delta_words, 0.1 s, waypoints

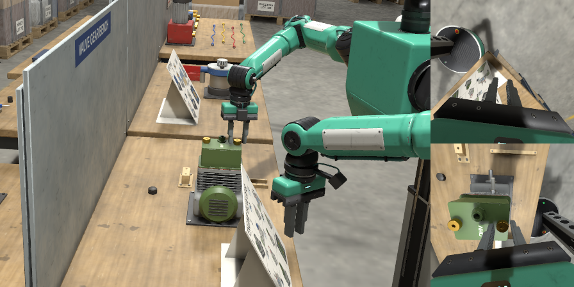R 111 677 1946, 0 100 0, 98 0 20, 35. L 204 614 1209, 1 100 0, -81 1 -58, 19. Base. Camera 933, 2 34 94, 100 -6 0

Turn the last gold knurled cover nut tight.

R right 1 down 1 ccw 53 L right 0 B500500500
